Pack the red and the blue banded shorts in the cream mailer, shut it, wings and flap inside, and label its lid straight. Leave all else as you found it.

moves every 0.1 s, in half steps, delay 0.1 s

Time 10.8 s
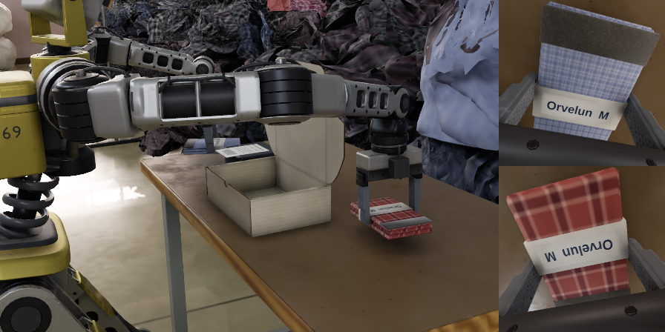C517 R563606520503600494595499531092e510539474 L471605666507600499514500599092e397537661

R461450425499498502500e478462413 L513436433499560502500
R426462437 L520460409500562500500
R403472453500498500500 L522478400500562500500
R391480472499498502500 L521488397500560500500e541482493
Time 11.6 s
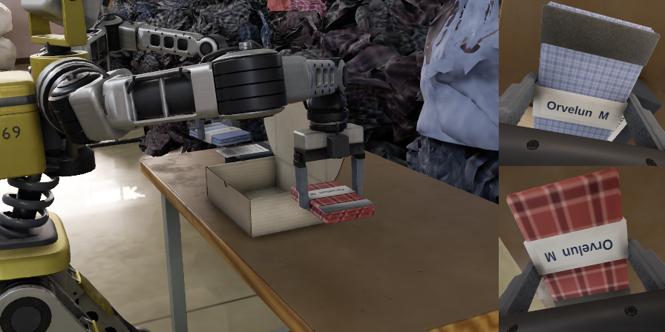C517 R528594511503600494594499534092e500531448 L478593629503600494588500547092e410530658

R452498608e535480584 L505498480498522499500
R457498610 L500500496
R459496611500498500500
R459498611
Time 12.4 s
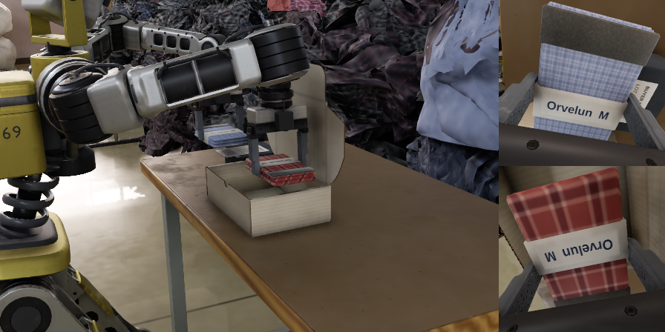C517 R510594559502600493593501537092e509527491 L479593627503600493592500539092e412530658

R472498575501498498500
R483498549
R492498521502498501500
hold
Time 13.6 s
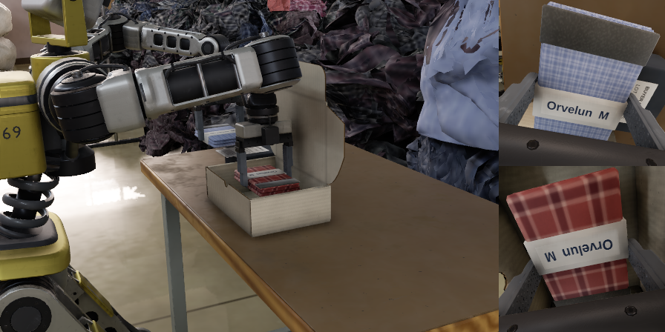C517 R505607570502600493592501539092e508533504 L479593627503600493592500539092e412530658

R501556498
R500540500
R499522502
hold
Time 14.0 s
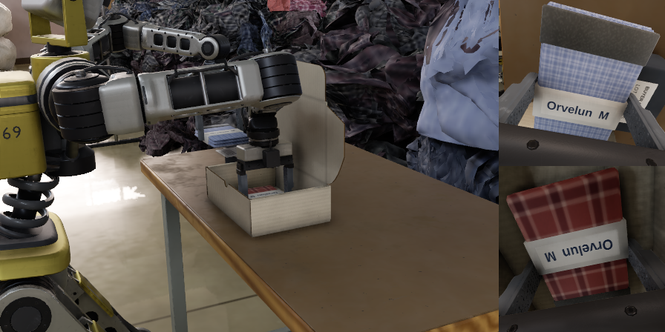C517 R505618570503600494592500539092e508540505 L479593627503600493592500539092e412530658

hold
hold
R500500500500500500500
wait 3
R500500500500500500518
hold
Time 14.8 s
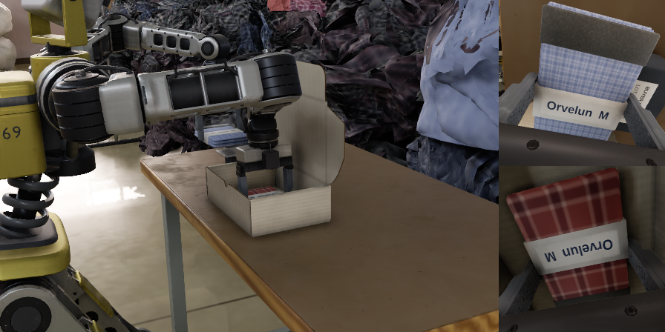C517 R505618570503600494592499539092e508540505 L479593627503600493592500539092e412530658

hold
hold
R500488500 L504500491
R498458499499500502500 L515500465
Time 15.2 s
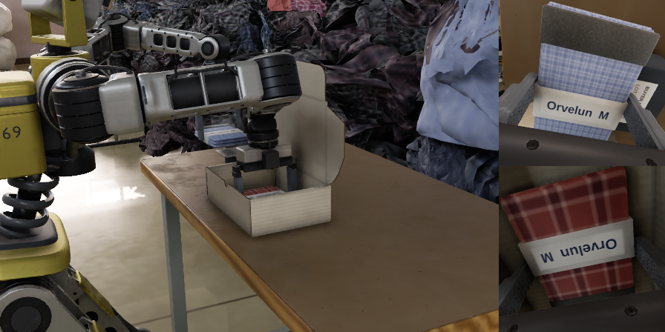C517 R505618570503600494592499539110e508540505 L479593627503600493592500539092e412530658

R499424497502504501500 L526498437
R501398498512510503500 L536498417
R503388488518512504500 L543500407e577484464
R511394463522514506500 L545500402e582484455
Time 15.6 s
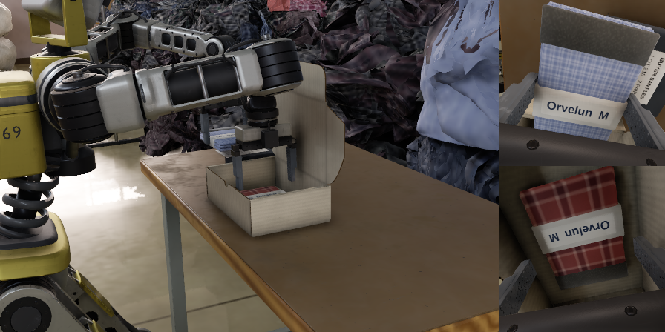C517 R505600570501600499594499534110e508530497 L486593612503600493592500539092e426527652

R517402442521516508500 L545500402e581486448
R522408431521516508500 L544500401e577488442
R522412426521516508500 L545498402
R523414425521516508500 L545498402
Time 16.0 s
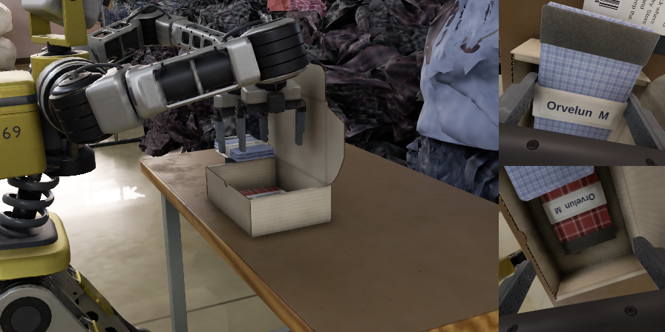C517 R509579557497599516597499523110e507524473 L496593591502600494592500539092e444525640

R531418426520514510500 L541510407
R552432434520514510500 L537534420e555516438
R576452448519516511500 L527558444e541524451
R597476465521514512500 L513572473
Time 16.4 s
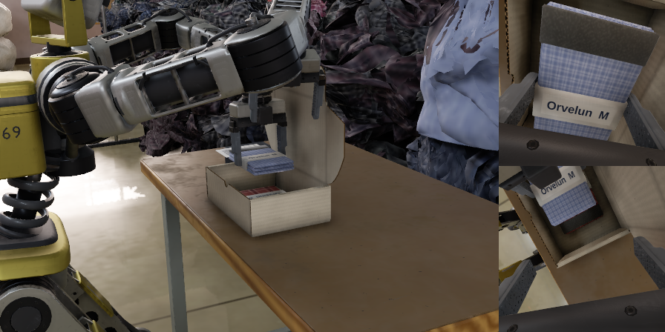C517 R519562542494595532599503512110e503525456 L504598572502600493592500539092e456528626

R602492478521514512500 L503572495
R587500485519514511500 L501554503
R560500491516512508500 L499532502
R529500496509508504500 L500514500
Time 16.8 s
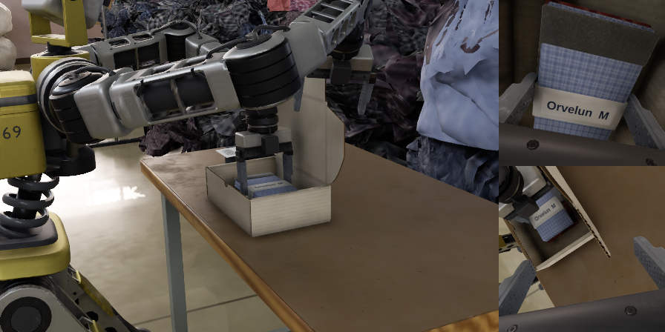C517 R538560537489588546599511502110e504530455 L505611570503600493592500539092e458535625

hold
hold
hold
hold
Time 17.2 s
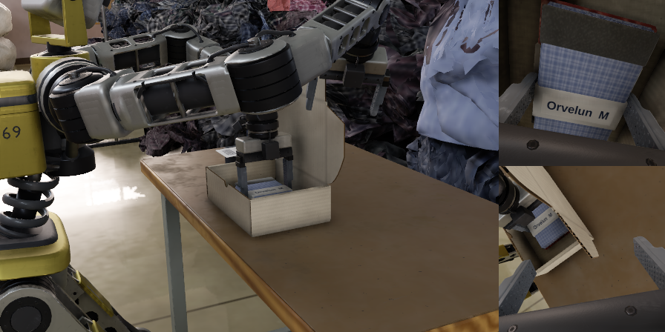C517 R540560537489587549599513500110e504531455 L505613570503600493592500539092e458535625

R501498503501498498460 L499500502500500500518
R501498503501498498460 L500494500
R501498503500500500460 L500466500
R500500500500500500475 L499432502498500499500e488460507
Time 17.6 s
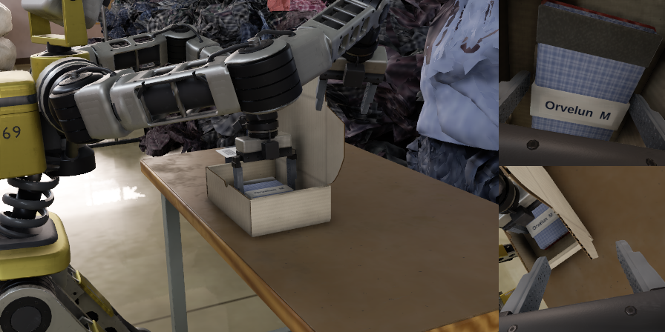C517 R541560537489587549599512501068e504531455 L505611570503600493592500539110e458534625

Re498492499 L491408514493494497500
L484398528489488495500
R499498502 L473406556486484493500
L464422578486484493500
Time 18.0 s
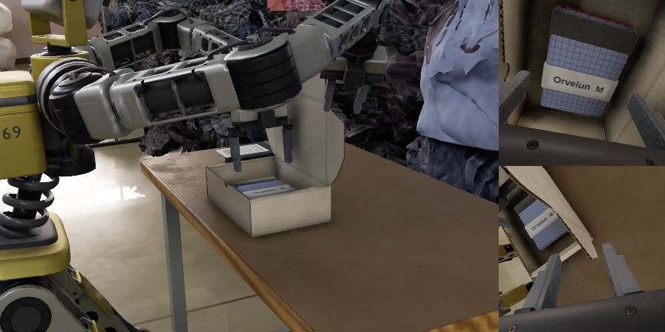C517 R541560537489587549599512501045e503530455 L504594573506599489590499543110e452526631

L458430586483484494500
L457432588483484494500e399492571
L457434588485486495500e398496559
L459434589485486495500e400504549
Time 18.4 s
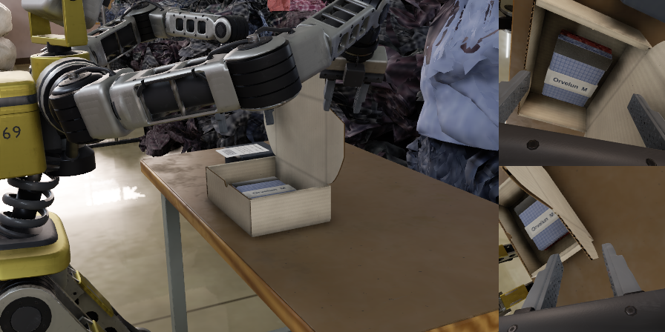C517 R540560537489587549599512501045e504530455 L494575593515596477584500555110e426522651

L465432590484486497500
L481436589484484497500
L534458572482484496500
L582482551481486498500
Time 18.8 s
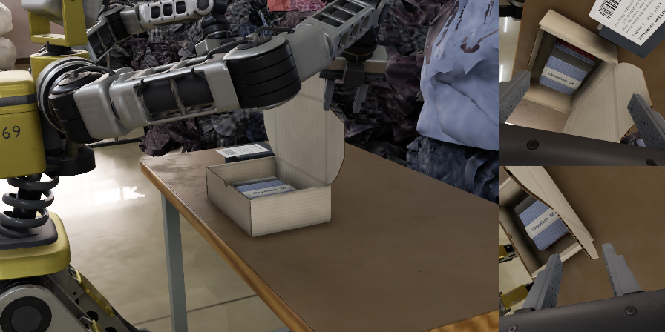C517 R540560537489587549599512501045e503529455 L488561612522592467577504564110e412525657

L592496531483486498500e554504484
L574498521484486497500e543500485
L541500511
L514502503
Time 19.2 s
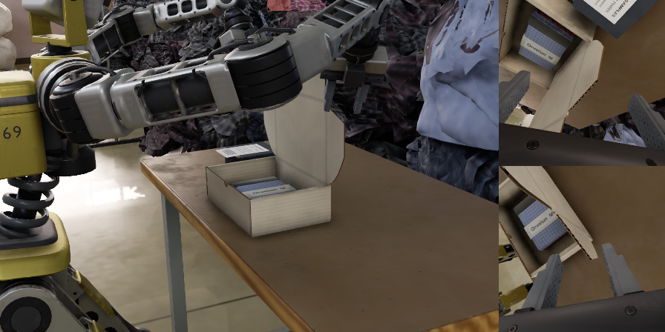C517 R541560537489587549599512501045e503530455 L505560619527587458571512570110e421526654

hold
hold
R495522515497518510500 L510522485494482508460
R490544531495536520500 L517542470488464516460
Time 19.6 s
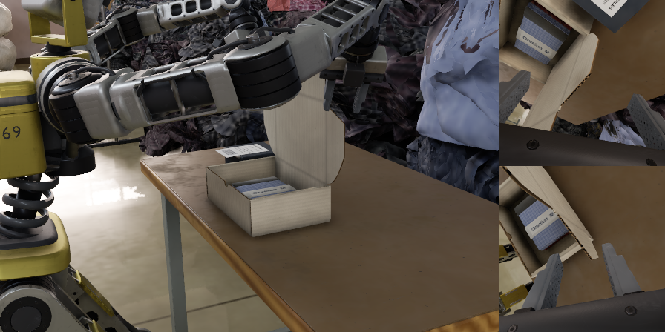C517 R540560537489587549599512501045e503530455 L506560619527587458571512570110e421526654

R489544532494544526500 L518544468487456523460
R492528525495550529500 L515532474486452524475
R496512518493554532500 L511514483483446525500e511488492
R498502513493556532500 L507500490481444526500
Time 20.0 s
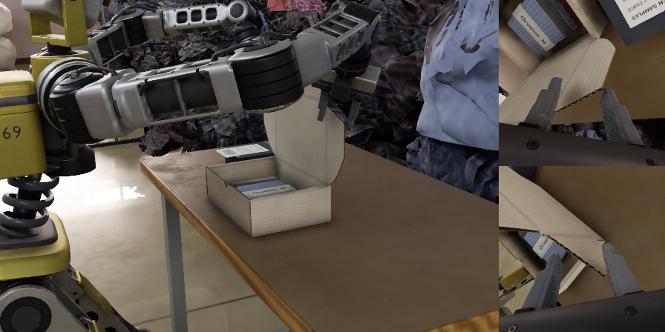C517 R538568543489587549591528470045e505531457 L510568613527587458543528586045e425527653

R492496503493556532500 L497494492481444526500
R484494497495556533500 L488494492481444526500
R479494497497556534500 L485494490479444525500
R479494498499556535500 L485496486476444526500
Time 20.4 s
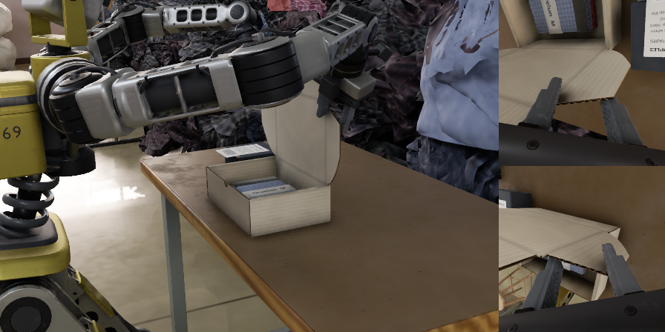C517 R536568544488586550556547432046e504529456 L509568610528586457492547588045e423524653

R479494503500556536500e489490481 L485496481473444527500e482488505
R479496506502556537500e491490482 L488496479470444525500e480488504
R479496512505554540500e492498485 L492496476469446523500
R479498516509552540500e493504483 L497498474465446521500
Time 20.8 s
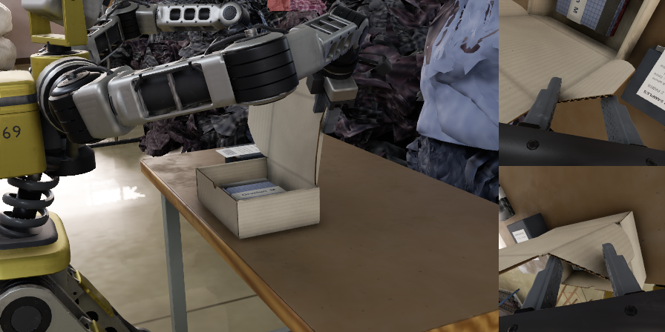C517 R531567545488583555510556418046e502528452 L506567607531582452449557565046e420522654

R481498522514554536500 L503496470464446514500
R482496527520554528500 L507496468466446506500
R486494538531546513500 L516496463468454489500
R488494543539534501500 L521494461470466474500
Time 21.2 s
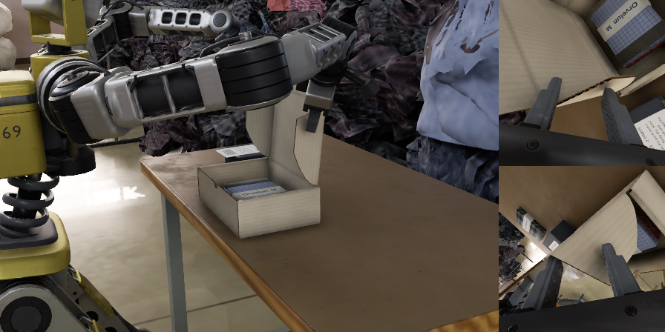C517 R528567549492574566469561427045e500529448 L506566601542574447427562529045e416522655

R492496530528518498500 L514496476481482480500
R499498506509504500500 L504498495
R509500478496490500500 L490500520504508502500
R515498456490480502500 L480498541507520508500
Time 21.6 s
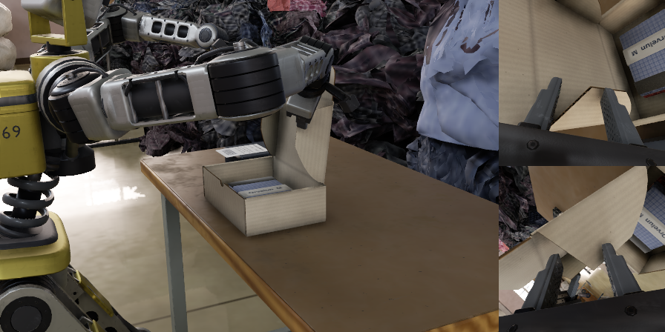C517 R526566554502561579459573445045e498532444 L509566597558561446432573509045e411525657

R525492454490474506500 L485492553504528511500
R534484461492472512500 L497484552497530514500
R532476475492482530500 L505476540484516528500e537496489
R523468485489498546500 L506468525476500540500e545492484
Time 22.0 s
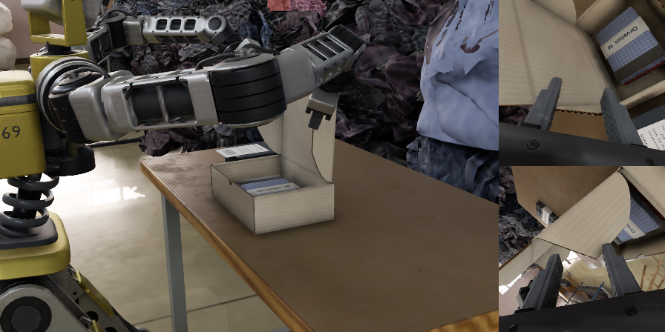C517 R531564546486566574466567434045e499533445 L506564606544565438430568522045e412529658

R516476486481512549500 L500474522480488546500e537498487
R512490479476520544500 L493490523485480548500e529504492
R509500473474524541500 L488500525489476550500e519502494
R506502474473522538500 L487504523491478547500e514500494
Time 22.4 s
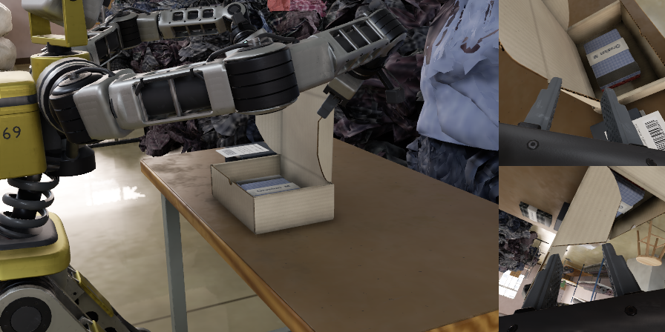C517 R536559541467567567440539431045e503530454 L506559613525567430408540505045e421528655

R505502485482514523500 L493504514495486529500
R502502496494506508500 L497502505
hold
hold
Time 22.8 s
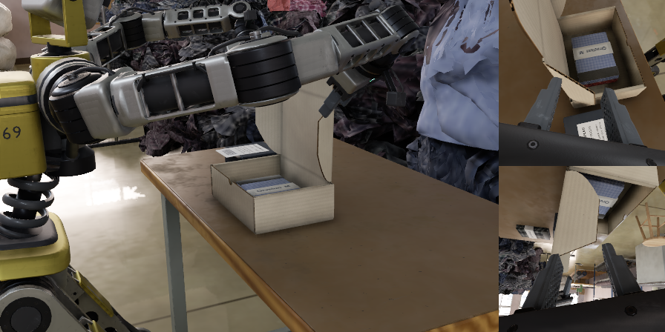C517 R537559538463569562429522433045e504529456 L504559615519568429403523496045e422528654

R516526512500498500517 L519526511502500501517e515518496
R527548527 L534548517e533532492
R519548538501500498500 L538550500501500498500
R501530543503500493500 L528530478503500493500
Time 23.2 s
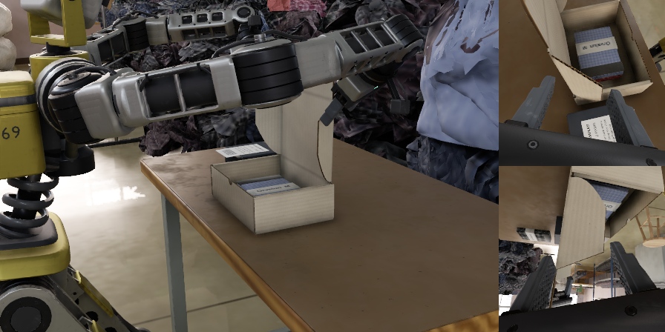C517 R539565541462569562429522433062e506531460 L508564617518569430403522496062e426531653

R485510540505500489500 L515510465505500489500
R479502534505500489500 L508502461504500487500
R473496524505500485500 L499498462505500485500
R466494519507500481500e484484468 L489496463507500481500
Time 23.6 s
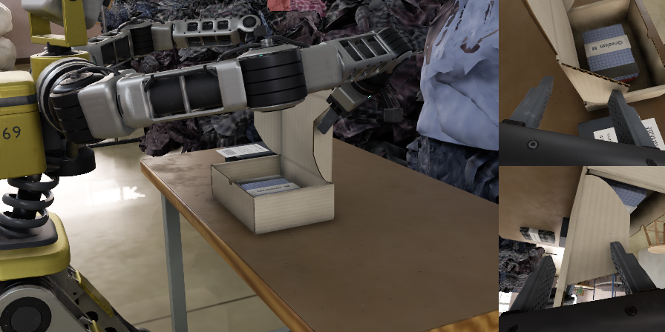C517 R537569550467569564431530433062e506532460 L512568610524569432405531497062e426533653

R462496510510502476500 L479496465510500476500
R457500506511500472500 L474500467511500472500
R455508496514500471500 L465508472512500470500
R456514485515500469500 L458514477512500470500
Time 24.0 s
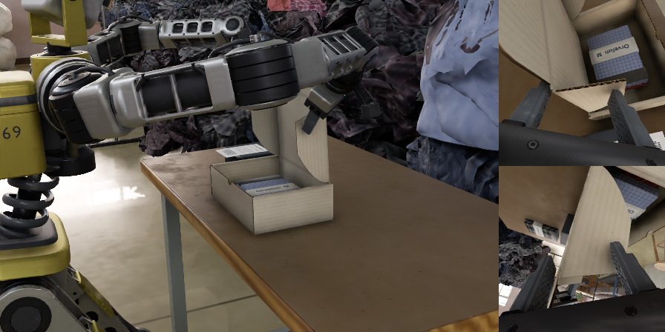C517 R528568552481569570439547436062e501530450 L508568603537569438412548501062e416533657

R454518480512500470500 L454518480512500470500e437502516
R454520480511500472500 L454522480511500472500
R455526483510500478500 L455526483509500478500
R460532483508500484500 L457532483505502485500
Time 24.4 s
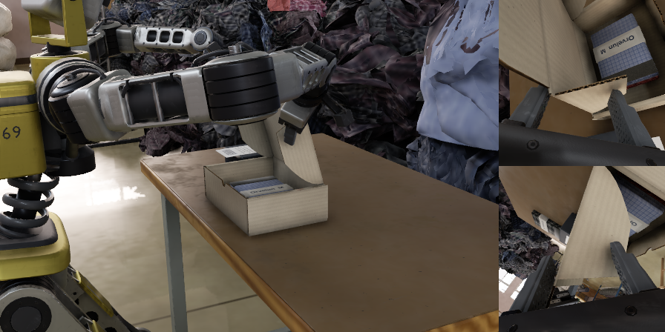C517 R519572548496564576451565442062e494533438 L498572598552565444425566506062e403535660

R464542483501500498500 L462540486501502498500
R468548484494500513500 L468548489496500513500
R477554489487500527500 L475556492489500528500
R485556490483500540500 L481558498483500540500
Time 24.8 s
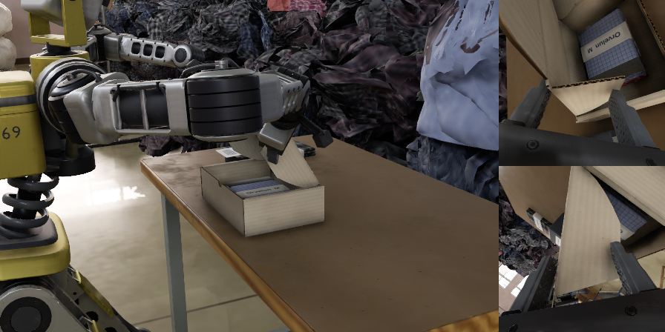C517 R511581544495565576450564442062e492536435 L490581595550565443423564505062e400538661

R493550492482500547500 L488550501481500549500
R500538496480500550500 L496538503480500550500
R504530500478498549500 L503532504480500550500
R507524503480498546500 L507526503482500547500e557504488
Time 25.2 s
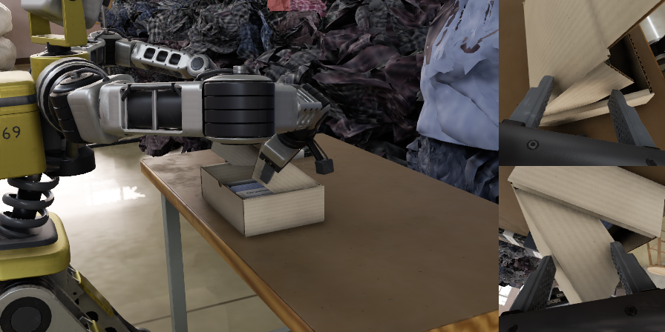C517 R510591542471569566432534435062e498539443 L488591596527569433406534498062e410541660

R513490504489500528500e521490535 L511496505489500528500e538492490
R519454498 L512462512
R525446472 L500452531
R537462451497500501500 L489454546501500503500
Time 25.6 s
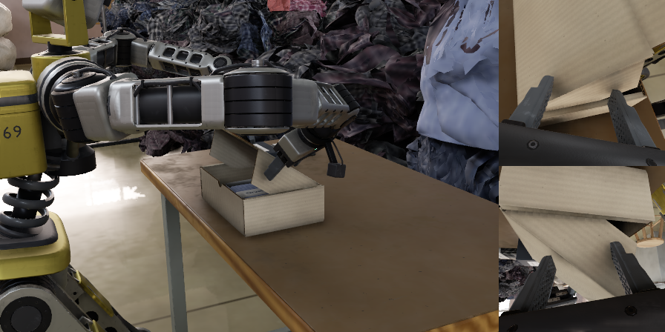C517 R512588543459568561428517432062e501537447 L490589597515568428402517496062e414539659

R565486472489498499500 L480446541506496510500
R590506506481496498500 L476432526513494515500
R597518529479494498500 L476424508516492521500
R594522539479494497500 L479420492517492524500e511446487
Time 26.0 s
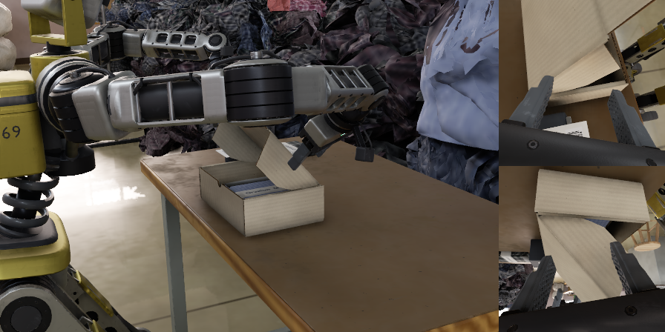C517 R528584538458573553430511430062e506535458 L485575605511573433401509493062e409532659

R580524546480494495500 L487426476520492528500e530440479
R561528554484496497500 L497438465521490530500e545440471
R548532561486498497500 L508450457521490530500e556442463
R524540578490498497500 L522466442523488531500e577442446
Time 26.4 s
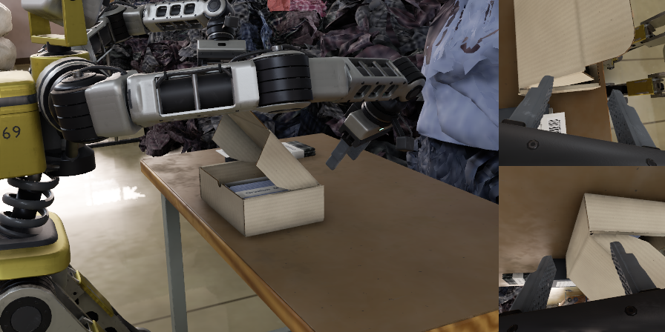C517 R543589547457580543432503426062e510537479 L483561601501582443401492487062e415522655

R498546595495498497500 L536482426525488535500e598446427
R485544591 L544494419526488537500e608456410
R484536574 L546498418525488535500e603468399
R490522544 L539498428522488528500e584482405
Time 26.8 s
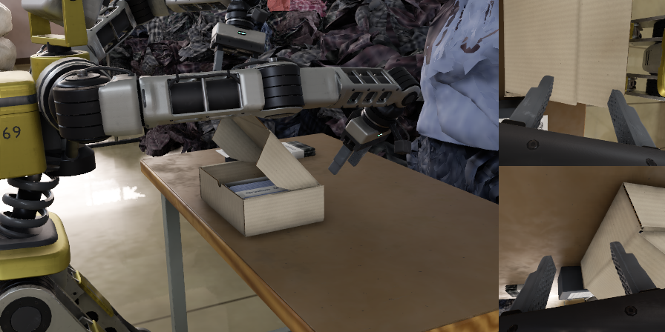C517 R544598567457582538433500425062e507546507 L491556584480590461409468473062e440509634

R496508518 L530498443516490521500e563494421
L516500468509496513500e534498452
L505502489
hold
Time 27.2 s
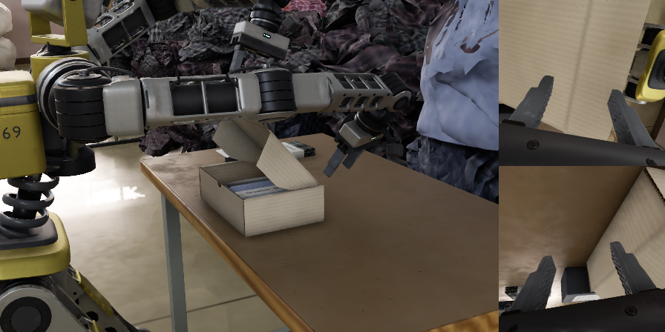C517 R543600570458582538433500426062e506547510 L497556574468590469416458465062e449508623

hold
R501500498500500500460 L488518492498498499540
R497502501500500500460 L476534481498498499540
R479506507500500500460 L470542479500498500540
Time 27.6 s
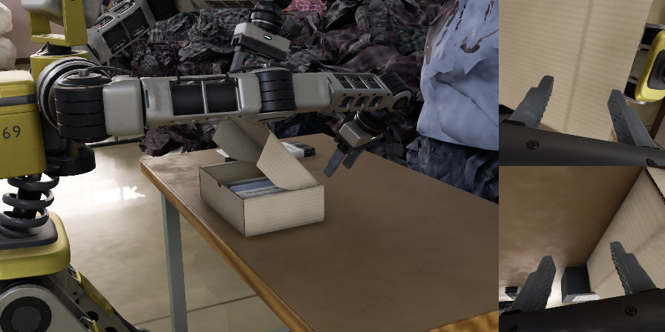C517 R543600570458582538433500426038e507547509 L495558573469589468416458464077e448509625

R460512514500500500477 L470542479499498502518
R451514514 L471542477
R449516518499498502500 L470542479
R449516518 L470542479500498500500
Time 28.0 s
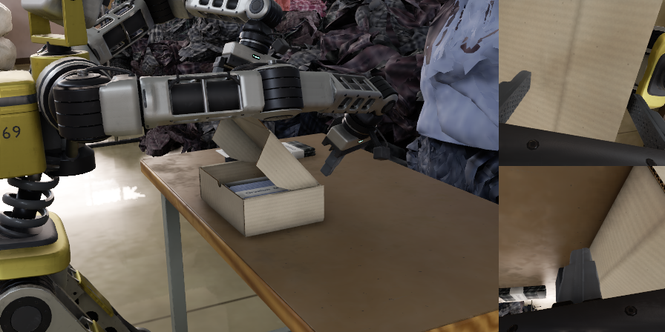C517 R534602573458582538433500425000e509544500 L488568568469589467417458464110e447511628

R452516517 L474540481
R465512512 L486536487498498499500e501506503
R477508511 L500530496500498496500
R490504506 L503524499505500485500
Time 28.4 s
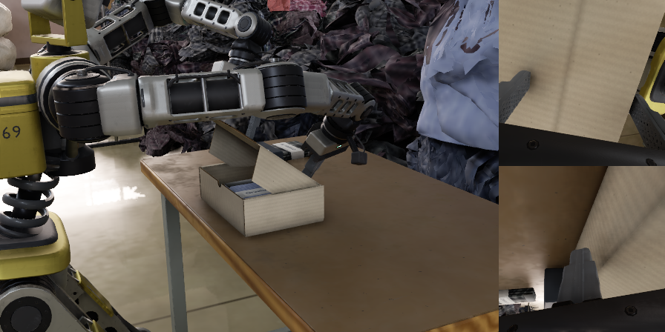C517 R525606577457582538434500425000e510543498 L484576565470589467417458463110e447512629

L500522500512500475500
L502520501515500469500
R499500502502498501500 L505520503514500467500
R497500501 L507520503515500465500
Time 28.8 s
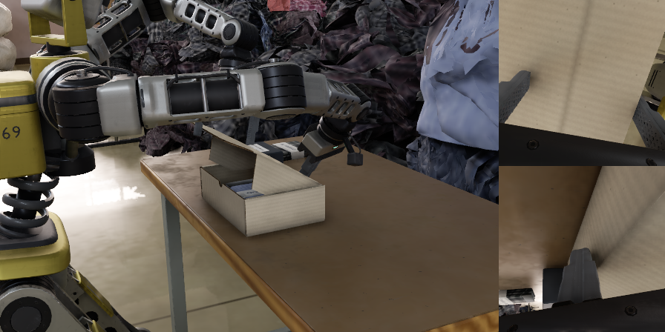C517 R525606577457582538434500425000e510543498 L484580564487596475411478460110e443507629

L508520506517498466500e480458481
L513522506515498465500e482452469
L519526507515500465500e479428434
L526534510516500468500e477410387
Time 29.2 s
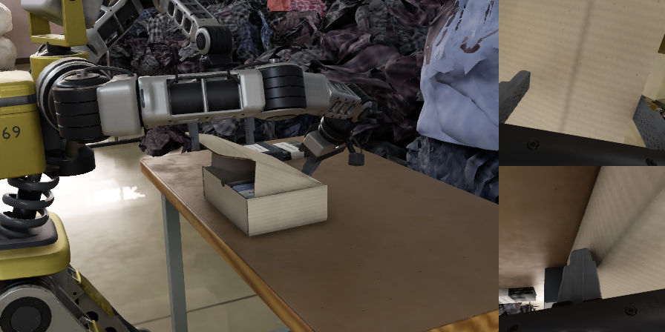C517 R526606577458582539433501425000e510543498 L484585564510598485409503459110e439495621

L538536518516498468500e480420359
L542530523511498477500e494458393
L544528524506498487500
L533526518
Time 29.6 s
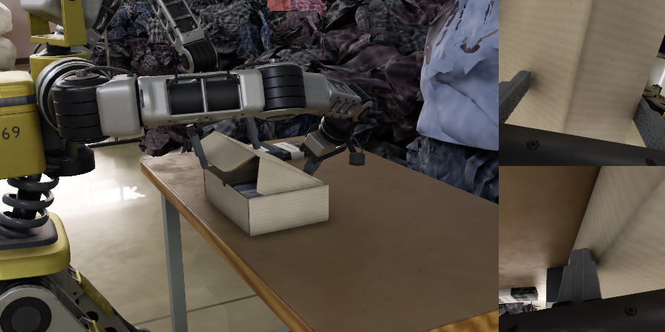C517 R526606577459582540433502426000e510543498 L489590566529595493411524460110e436484600

hold
hold
hold
hold
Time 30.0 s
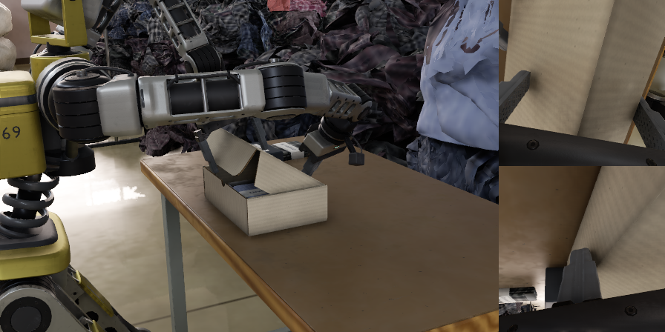C517 R526606577458582539433501425000e510543498 L492592568532595495412527461110e437484598

L497518501501500498490
L493524501503498493490
L487532498501498503490
L491530500495498515490
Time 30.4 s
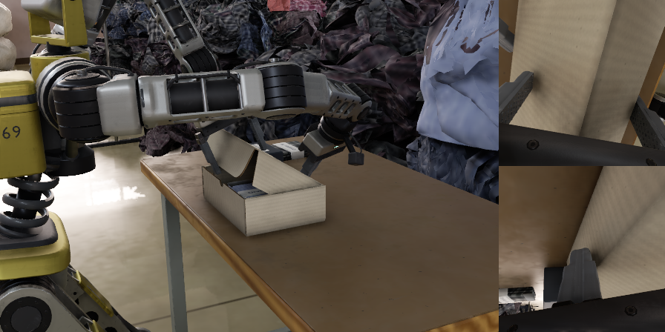C517 R525605577457582538434501425000e510543498 L493593568539592498415536462099e434482582

L487536500488498530490
L485540499483498539490e557550634
L482542496481498544490e559564640
L489520495483498536490
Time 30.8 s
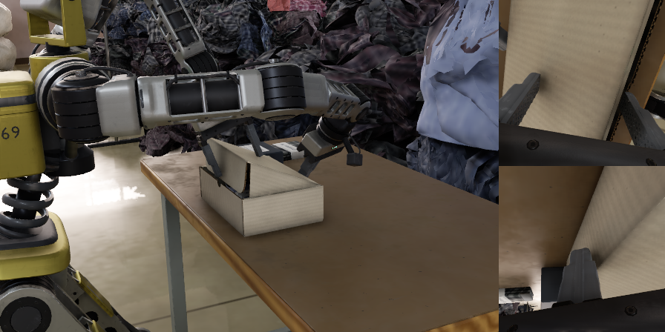C517 R524606577457582538434500425000e510544498 L491597568528596494411523460084e441487598

L491510496489500523494
R500500500 L504500502503500493500
R500502500
hold
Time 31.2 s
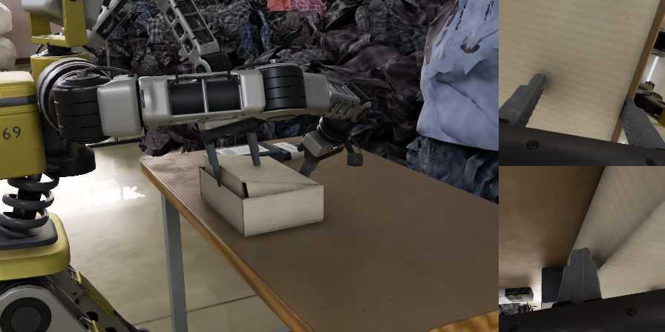C517 R525606578457582538434500425000e510543498 L490597568522597491410517460079e442488601

hold
hold
hold
L502500496497500507500
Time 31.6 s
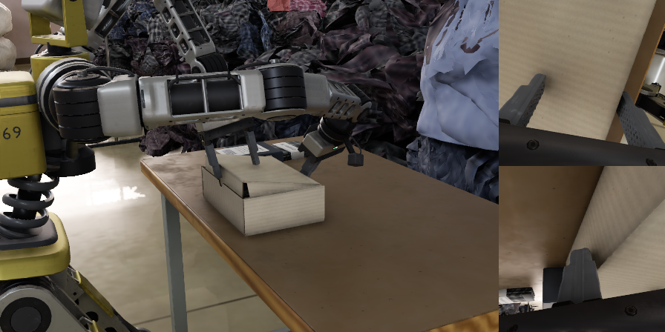C517 R525606577457582538434501425000e510543498 L490597568523597492410518460079e441488600

L500500496492500512500
L501500498494500508500
hold
hold
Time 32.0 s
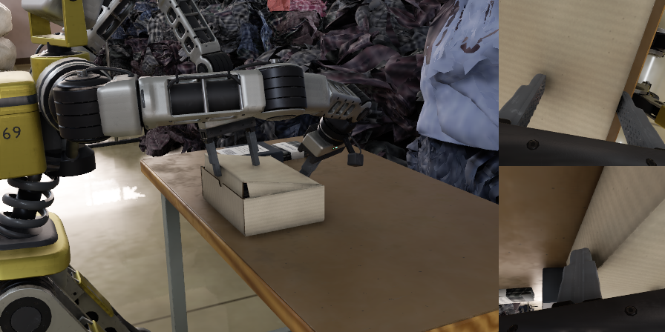C517 R525606577457582538434500425000e510543498 L490597568517598488409511459078e443491606

L500500500500500500500
hold
hold
hold
R514492489 L500500500500500500532
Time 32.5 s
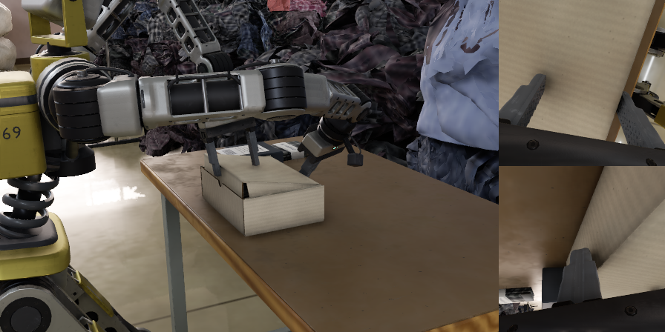C517 R525606577457582538434500425000e510544498 L490597568517598489409511459078e442491606

R530478479 L500502500499500502500
R532456475 L499512497496500509500
R522438477498498499500 L497522496493500514500
R514428480 L496524498495500515500
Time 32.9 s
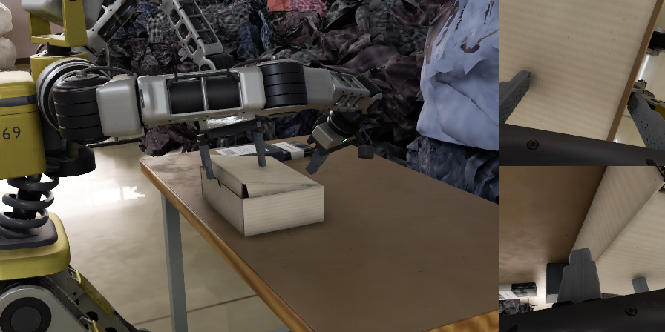C517 R530599573456582538435500424000e510542497 L490598568513598487409507459110e444492608

R510426485 L495522497495500515500
R507436486 L496514498495500511500
R505450489 L496504498
R503472495 L496486498
